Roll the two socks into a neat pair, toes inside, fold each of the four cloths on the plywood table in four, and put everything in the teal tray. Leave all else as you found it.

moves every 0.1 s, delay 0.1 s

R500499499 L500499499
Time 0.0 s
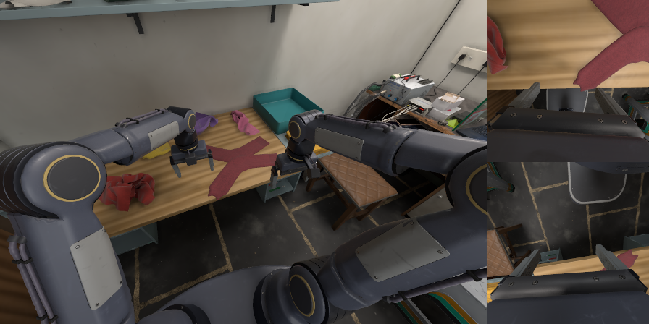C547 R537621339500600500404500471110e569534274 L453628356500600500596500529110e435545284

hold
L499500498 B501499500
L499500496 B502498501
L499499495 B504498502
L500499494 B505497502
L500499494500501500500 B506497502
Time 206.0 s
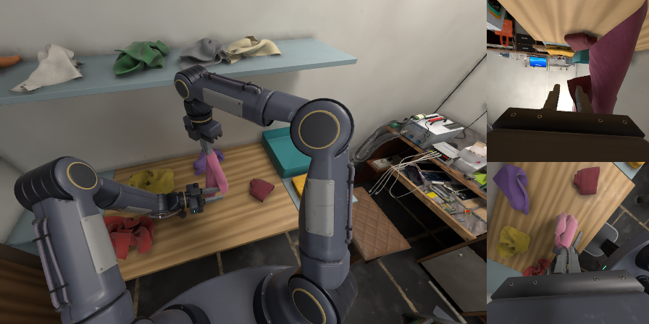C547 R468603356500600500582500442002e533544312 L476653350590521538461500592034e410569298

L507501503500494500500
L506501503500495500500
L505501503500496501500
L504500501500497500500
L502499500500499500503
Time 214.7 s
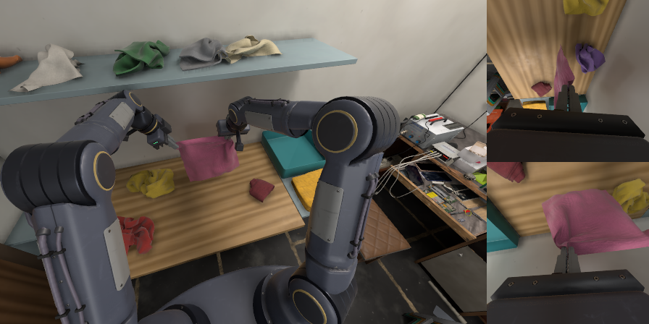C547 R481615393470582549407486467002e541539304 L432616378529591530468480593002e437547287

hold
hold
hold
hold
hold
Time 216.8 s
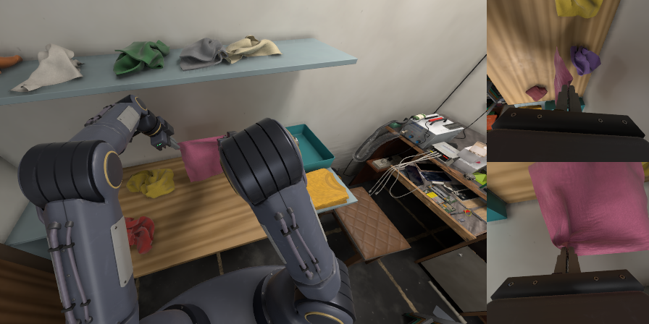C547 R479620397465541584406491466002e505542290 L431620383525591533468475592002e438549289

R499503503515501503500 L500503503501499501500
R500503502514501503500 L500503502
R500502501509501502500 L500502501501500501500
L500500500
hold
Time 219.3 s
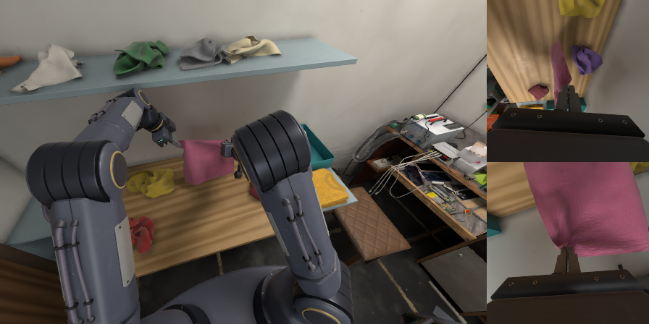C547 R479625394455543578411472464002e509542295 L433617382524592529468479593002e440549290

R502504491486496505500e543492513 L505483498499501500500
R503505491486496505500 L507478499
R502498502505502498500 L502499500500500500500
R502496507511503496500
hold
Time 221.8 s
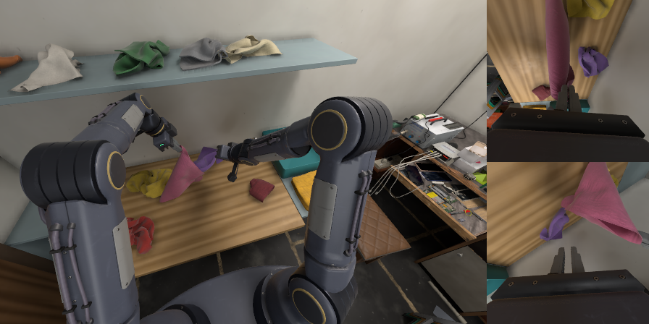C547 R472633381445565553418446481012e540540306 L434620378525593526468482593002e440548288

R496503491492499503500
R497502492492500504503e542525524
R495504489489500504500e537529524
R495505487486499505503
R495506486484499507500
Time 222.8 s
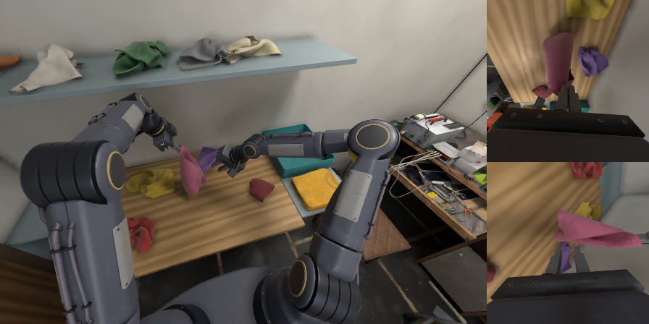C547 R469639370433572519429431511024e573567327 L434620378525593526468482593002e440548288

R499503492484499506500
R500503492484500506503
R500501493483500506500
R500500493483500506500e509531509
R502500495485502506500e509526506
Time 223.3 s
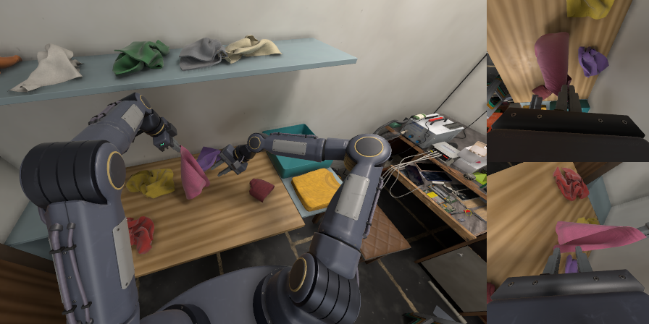C547 R469640367425566495437430534030e580584333 L434620378525593526468482593002e440548288

R504500496487504505500
R508500497488505504500
R511500498488505504500
R514499499488506504500
R515499499487506504500
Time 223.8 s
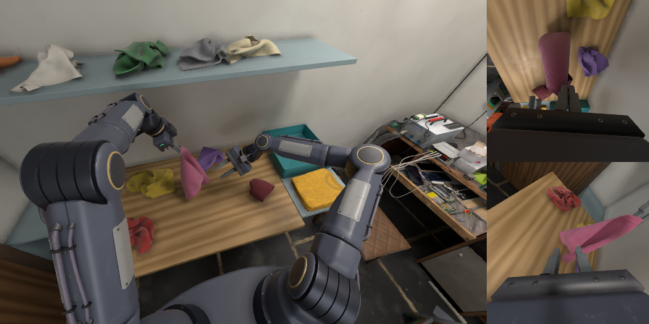C547 R474641366419557488446436555030e586591332 L434620378525593526468482593002e440548288

R516499499488505504500
R516499500488505504500
R515499500488506504500
R513500500488506504500
R512501499486504503500
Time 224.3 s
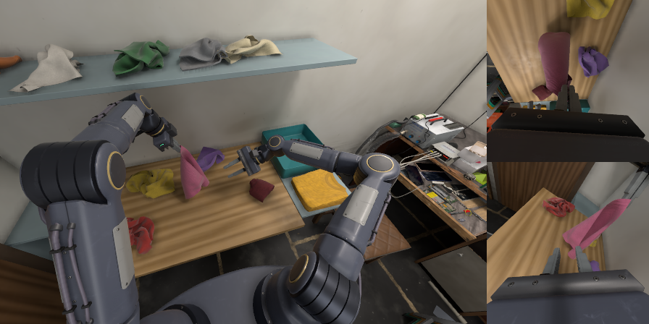C547 R481641366414549485456446572030e592595329 L434620378525593526468482593002e440548288

R510501499485503503500
R509502499484503503500e504515500
R509503499483503502500
R509504499483503502500
R508505499484503503500
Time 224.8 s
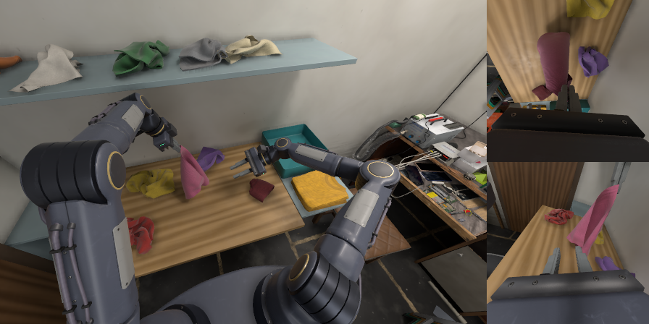C547 R487642367411538477464470588030e595602328 L434620378525593526468482593002e440548288

R507506499484504503500
R507507499484503502500
R507508499484503502500
R506508499484503503500
R504505499489502502500
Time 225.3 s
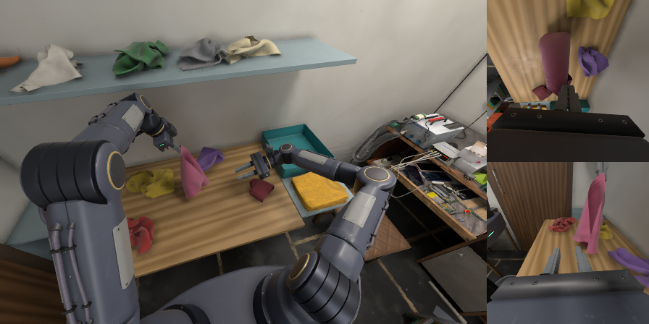C547 R491647367407526472471497595030e597609328 L434620378525593526468482593002e440548288

hold
hold
hold
hold
R499499498
R498499498
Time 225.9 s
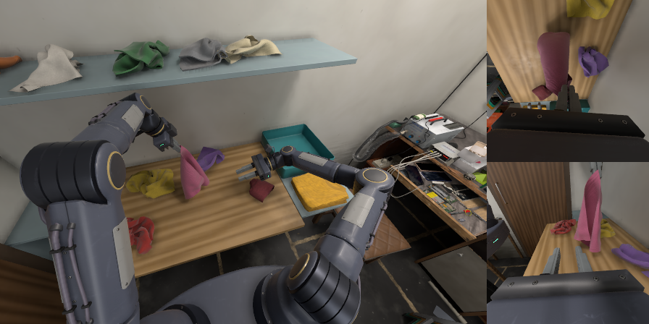C547 R492647367407524472471500596030e597609328 L434620378525593526468482593002e440548288

hold
hold
hold
hold
R497501493 L503499490500505500500
R495503486e505506496 L507499481500511500500
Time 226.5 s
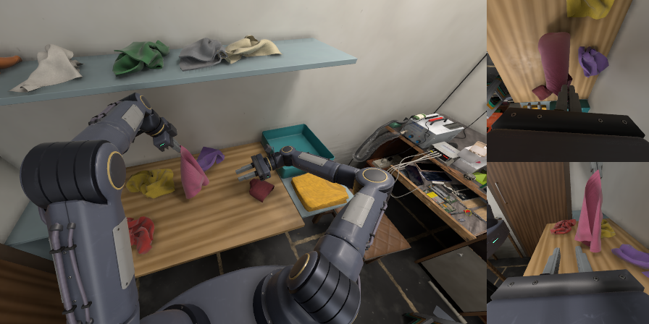C547 R491647366407524472471500596030e596609328 L434620378525593526469482593002e440548288

R494503483e506506495 L508498477500514500500
R494503484e504502496 L508497478500513500500e496495490
R494504485 L508498480499513500500
R495502484 L507497481499513500500
R495501485500501500500 L506497482499514500500
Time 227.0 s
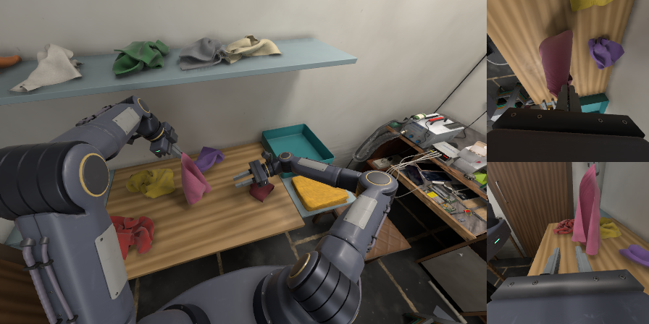C547 R488649359407524472471500596030e599611326 L439619367530593519492483598002e438544282

R495502486 L506497483500515500500
R495502486500501500500 L505496483500516500500
R495502486500501500500 L505495484499516500500
R494502485500501500500 L506494484499516500500
R494502486500501500500 L506494485499516500500
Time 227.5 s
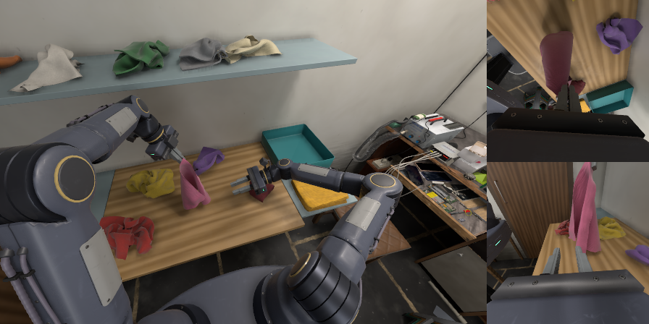C547 R486651352407524474473500596030e601611324 L442617359534594509519484597002e436542279

R495502486500501500500 L506493485499516500500
R496502487500502500500 L505492485499517500500
R495502487 L505491485500517500500
R495502487500501500503 L504491486500516500500
R495501487 L504491486499516500500
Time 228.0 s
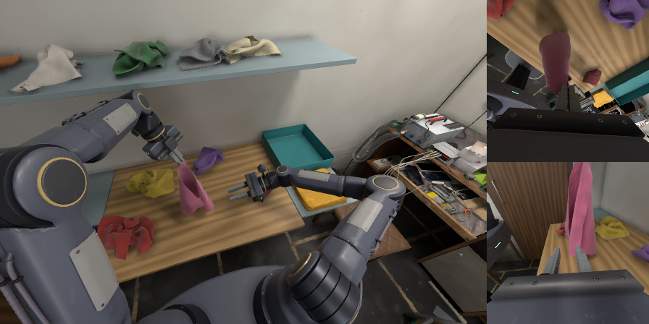C547 R483652345406524476475500597030e602611322 L446613352535594498547484587002e435541277

R495501487500501500500 L505490487499516500500
R495501487 L504489488500516500500
R495501488500501500500 L504488489500516500500
R496501488500502500500e502505497 L503488490499516501500
R496500489e503506497 L503489491499515501500
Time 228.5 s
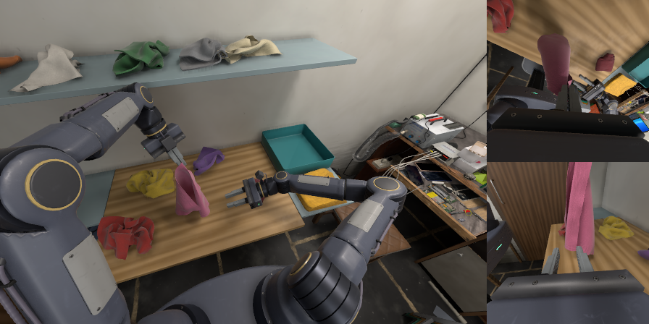C547 R481653338405524478478501597033e604612321 L448607346531594486572486567002e435540277

R497499493e501502499 L502493493500510500500
hold
hold
hold
hold
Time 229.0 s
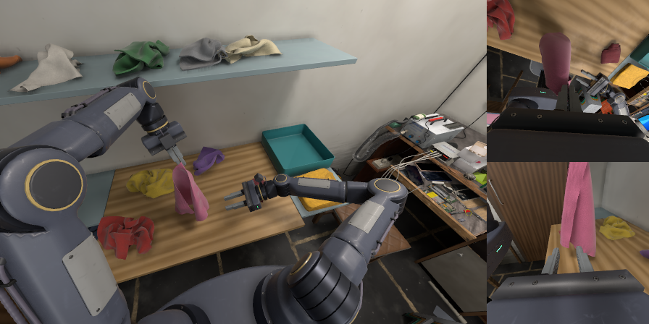C547 R480653337405524479478501598033e604613321 L449606345530594483578486561002e435540277

hold
hold
L498500498
hold
hold
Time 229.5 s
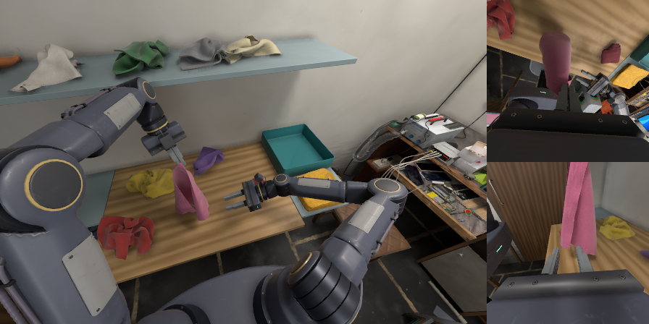C547 R480653337405524479478501598033e604613321 L448606344530594483578486561002e434540276

hold
L500499499
hold
hold
hold
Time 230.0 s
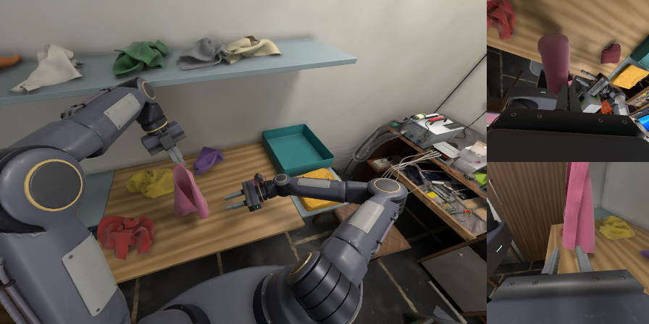C547 R480653337405524479478501598033e604613321 L448606345530594483578486561002e435540276

hold
hold
hold
hold
hold
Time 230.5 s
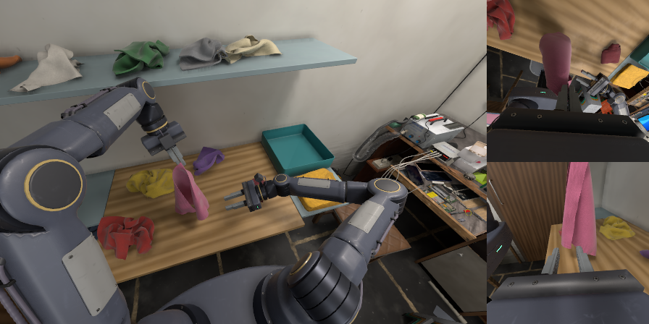C547 R480653337405524479478501598033e604613321 L448606345530594483578486561002e435540277

hold
hold
hold
hold
hold
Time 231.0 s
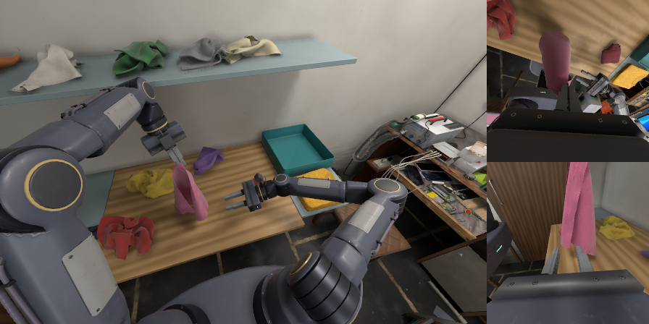C547 R480653337405524479478501598033e604613321 L448606345530594483578486561002e435540277

hold
hold
hold
hold
hold
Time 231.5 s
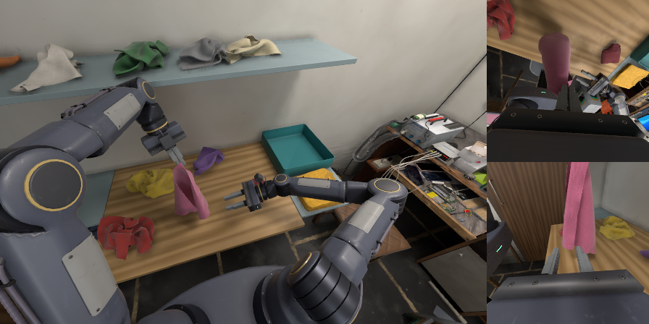C547 R480653337405524479478501598033e604613321 L448606345530594483578486561002e435540277

hold
hold
hold
hold
hold
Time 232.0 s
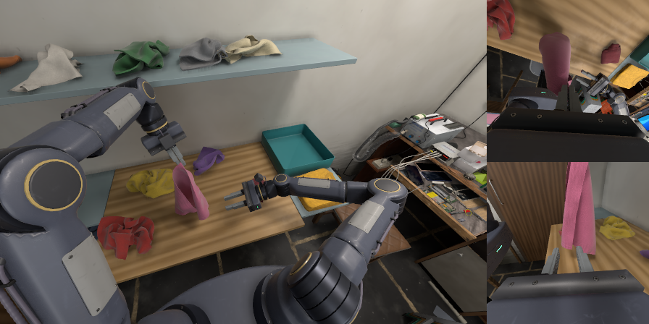C547 R480653337405524479478501598033e604613321 L448606345530594483578486561002e435540277

hold
hold
hold
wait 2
R499499497501501500497
R495494490501507500500
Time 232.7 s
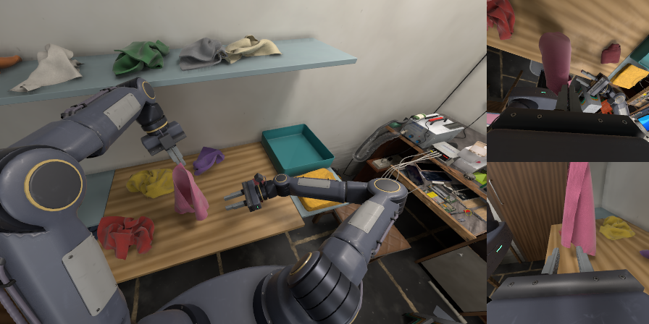C547 R480653337405524479478501598033e604613321 L448606345530594483578486561002e435540277

R490488484500512500500
R486486481500515500500
R484486482500516500500
R483485486500516500500
R482486490500516500500
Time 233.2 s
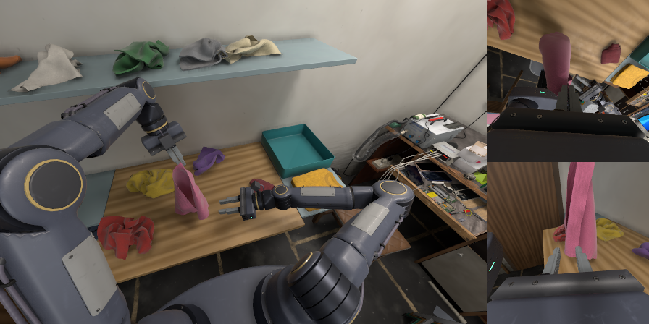C547 R475648330403524499499500600030e606612318 L448606345530594483578486561002e435540277

R479486493500516500500
R478486495500516500500
R477486496500516500500e461508534
R476487497500517500500e449509539
R475487499501516500500
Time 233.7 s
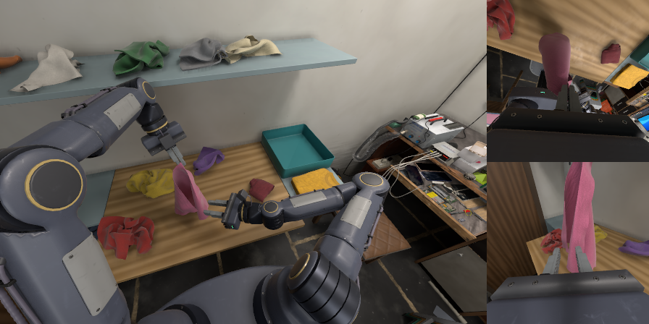C547 R464641326407524526527501596030e594616330 L448606345530594483578486561002e435540277

R476488500501515500500
R484492499500510500500
hold
hold
R501499500
